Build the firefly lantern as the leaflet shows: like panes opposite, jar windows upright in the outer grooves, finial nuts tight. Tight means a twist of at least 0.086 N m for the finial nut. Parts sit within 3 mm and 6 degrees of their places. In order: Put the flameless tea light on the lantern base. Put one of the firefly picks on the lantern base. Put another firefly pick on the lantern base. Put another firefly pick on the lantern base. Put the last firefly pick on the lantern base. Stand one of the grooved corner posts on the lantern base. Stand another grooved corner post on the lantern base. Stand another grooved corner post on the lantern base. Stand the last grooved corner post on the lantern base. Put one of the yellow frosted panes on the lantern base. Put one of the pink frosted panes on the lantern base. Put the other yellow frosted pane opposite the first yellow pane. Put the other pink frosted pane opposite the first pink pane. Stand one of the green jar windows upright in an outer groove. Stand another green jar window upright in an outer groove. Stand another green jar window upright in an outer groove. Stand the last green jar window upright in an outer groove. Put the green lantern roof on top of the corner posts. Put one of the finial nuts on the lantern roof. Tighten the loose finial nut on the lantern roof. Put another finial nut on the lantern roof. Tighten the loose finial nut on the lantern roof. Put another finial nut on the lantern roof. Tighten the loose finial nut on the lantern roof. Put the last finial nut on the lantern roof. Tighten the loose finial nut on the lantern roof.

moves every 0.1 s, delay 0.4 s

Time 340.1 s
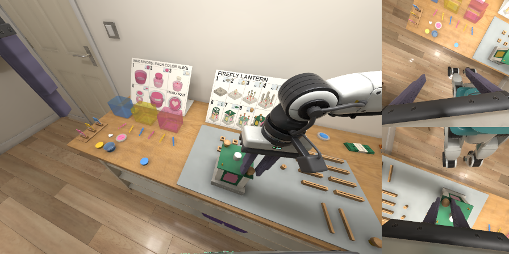C546 R547595292500600500400500505034e617510272 L426536290500600500598500521128e377495240

R500500500500447500500e501504501
R500500500500446500500
R500500500500446500500
R500500500500447500500e501503500
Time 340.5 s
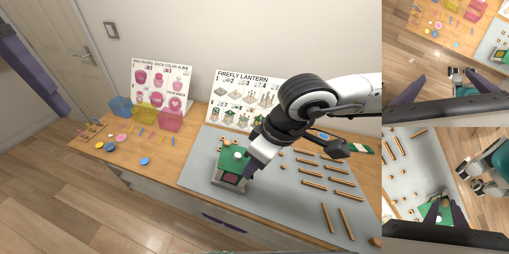C546 R547595292500600500429500430034e618512272 L426537290500600500598500521128e377495240

R500500500500447500500
R500500499500446500500
R500500499499446500500e501503501
R500500500499447500500
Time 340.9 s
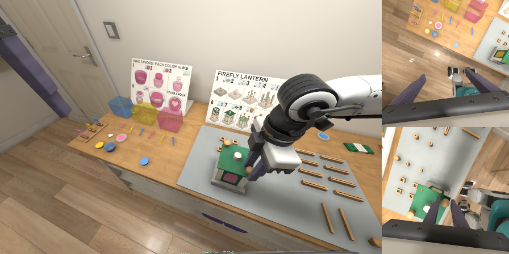C546 R547595292500600500503500400034e618515273 L426537290500600500598500521128e377495240

R500500500500447501500
R501501500500447501500e503503498
R501500500500446500500
R500500500500447500500
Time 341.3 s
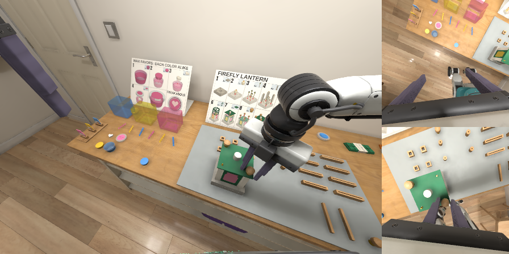C546 R546595292500600499576499435034e618516273 L426536290500600500598500521128e377495240

R500500500500451500500
R500500500500455500500e500502501
R500500500500466500500
R500500501500478500500
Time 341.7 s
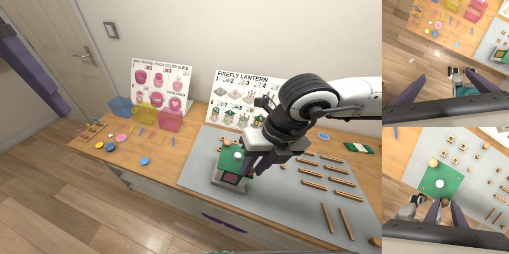C546 R547595292500600499599500512034e619518273 L426537290500600500598500521128e377495240

R500500501500489500500
hold
hold
R500500500501500500482
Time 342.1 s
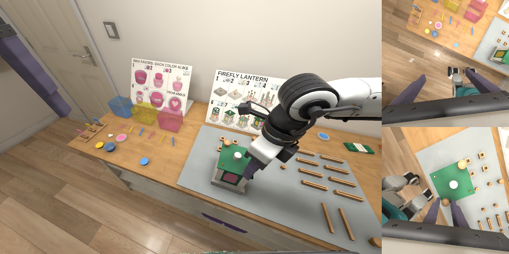C546 R547595292500600499576501565034e619520273 L426537290500600500598500521128e377495240

hold
R500500500500500500500
hold
hold
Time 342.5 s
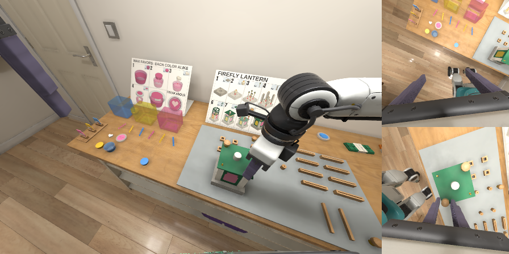C546 R547595292500600499572501570034e619520273 L426537290500600500598500521128e377495240

hold
R500500499500501500500
R500500499500511500500
R500500500500524500490e500496499
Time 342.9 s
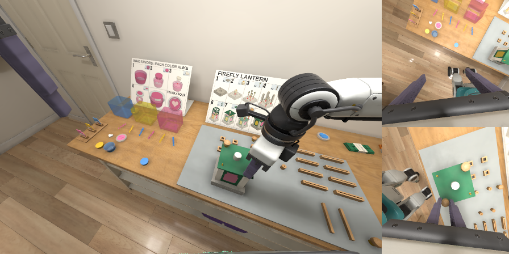C546 R547595292500600500571500570024e619520273 L426537290500600500598500521128e377495240

R500500500499538500500
R500500500499548500500
R499500500500552500500e500494499
R499500500500554500500
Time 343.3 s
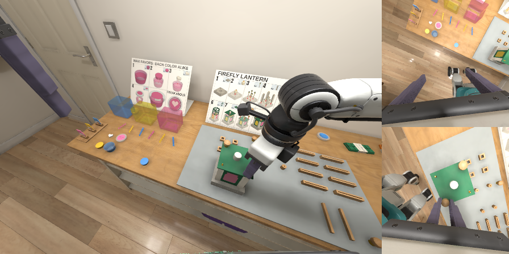C546 R547595292500600500580500561024e619520273 L426537290500600500598500521128e377495240

R500500500500554500500
R500500500500554500500
R500500500500554500500e499495499
R500500500500554500500
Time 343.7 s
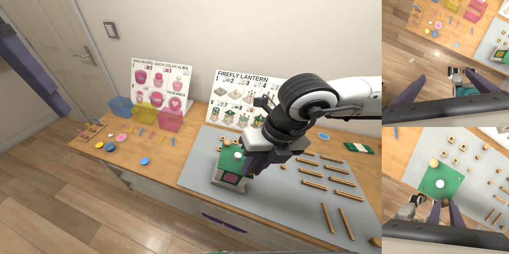C546 R547595292500600500600500492024e619518273 L426537290500600500598500521128e377495240

R500500500500554500500
R500500500500554500500e499495499
R500500500500554500500
R500501500500554499500
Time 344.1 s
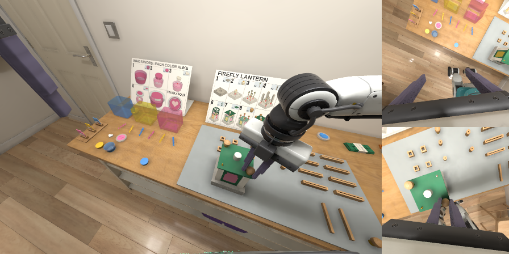C546 R547595292500600499561500421024e618516273 L426537290500600500598500521128e377495240

R500501500500554499500e498494500
R500501500500554500500
R501501500500554500500
R501501500500553500500e497494499
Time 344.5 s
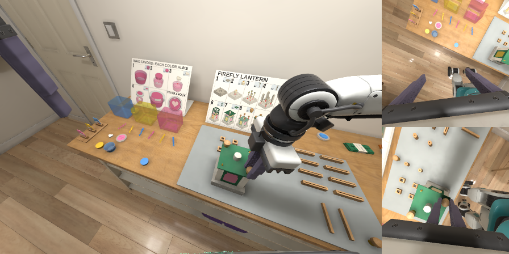C546 R546595292500600499482499402024e618515273 L426537290500600500598500521128e377495240

R500501500500553499500
R500501500500554499500
R501501500500554500500
R501501500500554500500e498494499
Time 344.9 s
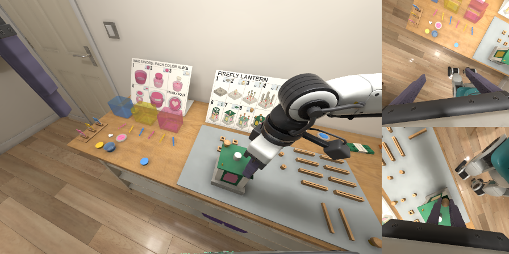C546 R547595292499600500415499447024e618513272 L426537290500600500598500521128e377495240

R500501500499554499500
R500501500499554499500
R501501499500550500500e498494498
R501501499500545500500
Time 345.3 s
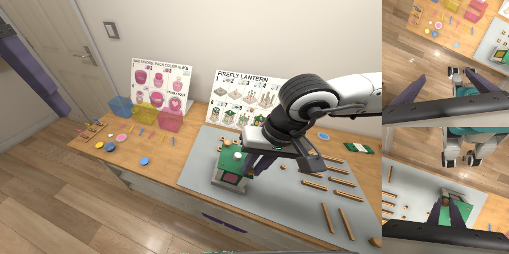C546 R547595292499600500404499527024e617511272 L426537290500600500598500521128e377495240

R500501500499534500500
R500501500499522499500
R500501499500511499500
R500501499500504500500
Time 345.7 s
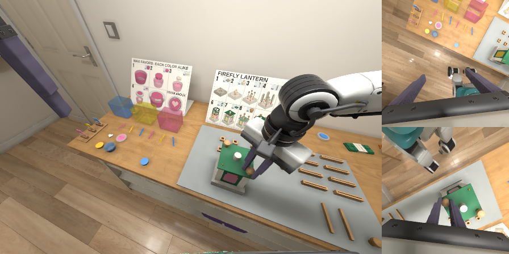C546 R547595292499600500451500587024e617508271 L426537290500600500598500521128e377495240

hold
hold
R500501500499499500510
hold
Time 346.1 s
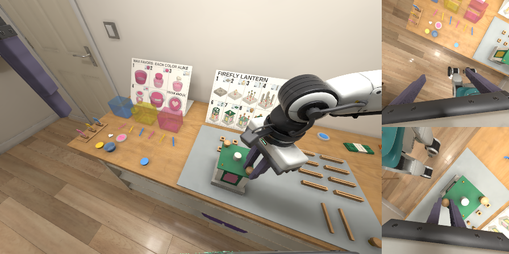C546 R547595292500600500479500598024e616507271 L426537290500600500598500521128e377495240

hold
hold
hold
hold
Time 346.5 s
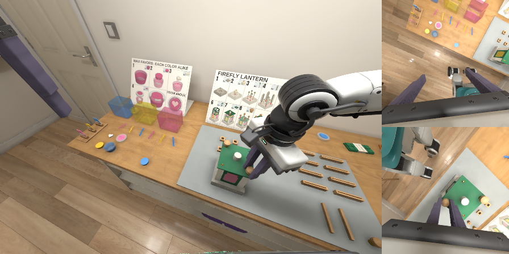C546 R547595292500600500479500598024e616507271 L426537290500600500598500521128e377495240

R500499500500499500500
R500499500500489500500
R500500500500475500500
R500501500500462500500e501502500
R500500501500452500500
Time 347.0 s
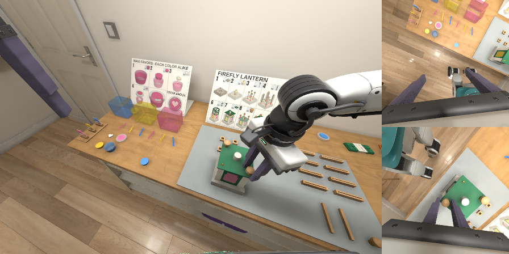C546 R547596292500600499479501598034e616507271 L426537290500600500598500521128e377495240

R500499501500447500500
R500500500500446501500e502505500
R500501500500446501500
R499500500500446501500
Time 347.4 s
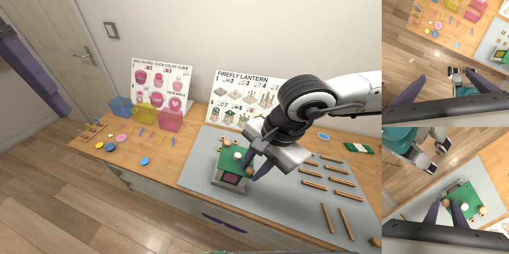C546 R547595292500600499446501584034e616508272 L426537290500600500598500521128e377495240

R500500500500446500500e500504502
R500500500501446500500
R500500500500446501500
R500500500500446501500e502504499
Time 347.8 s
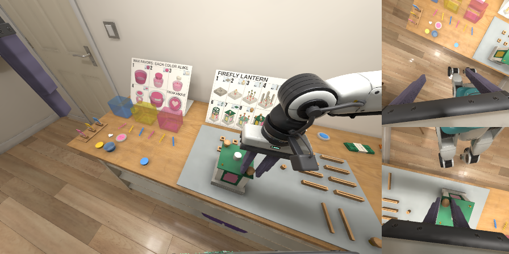C546 R547595292500600499402500518034e617510272 L426536290500600500598500521128e377495240

R499500500500446500500
R499500499500446500500
R500500500500446500500
R501500500500446500500e502503500
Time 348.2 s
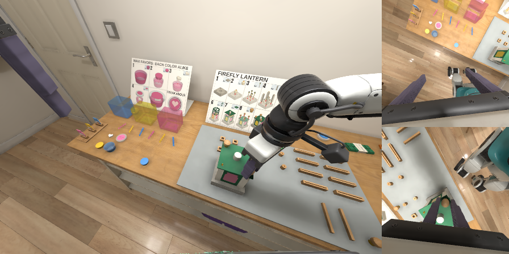C546 R547595292500600499421500439034e618513272 L426537290500600500598500521128e377495240

R500500500500446501500
R500500499500446501500
R500500499500446500500e499502501
R500500500500446500500
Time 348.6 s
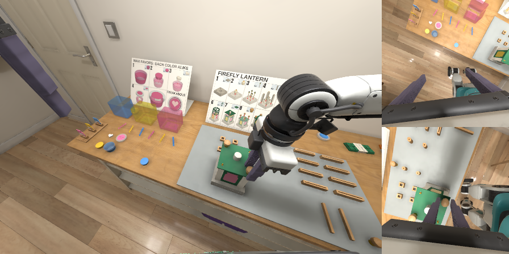C546 R547595292500600500492500400034e618515273 L426537290500600500598500521128e377495240

R500500500500446500500
R501500500500446500500e499503501
R500500500500446500500
R500500500500446500500
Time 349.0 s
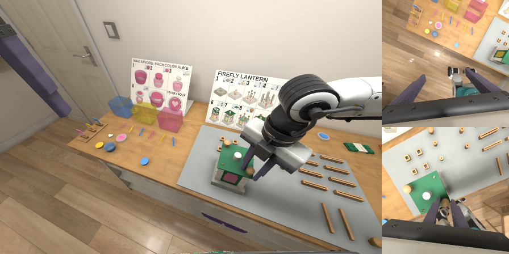C546 R546595292499600500569500427034e619517273 L426537290500600500598500521128e377495240

R501501500500450500500e500502500
R501500500500455500500
R500499500500466500500
R500500500500478500500
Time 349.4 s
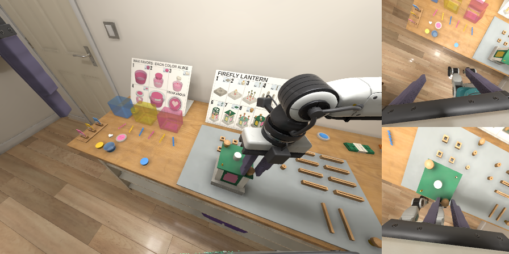C546 R547595292500600499600500502034e619518273 L426537290500600500598500521128e377495240

R500501501500489500500
hold
R500500500
R500500500500500500500
